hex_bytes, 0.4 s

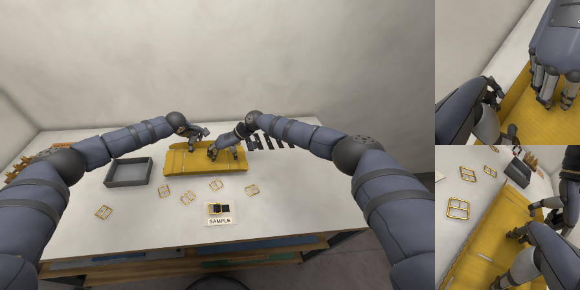R 30 568 475, 0 100 2, -100 0 0, 92, tips 14 -4 125, 22 97 127, 4 108 124, -13 102 122, -28 101 104. L -93 551 531, -1 100 -5, -35 -5 -94, 33, tips 16 -13 109, 16 -80 108, 7 -43 75, -10 -40 66, -22 -39 60. Base. Head 0 46. Camera 582, 0 72 70, 100 0 0

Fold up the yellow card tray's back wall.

80080080080080080032F800800800800800800800800800800800800800800800800800800800800800B428008008007F77ED819800800800800800800800800800800800800800800
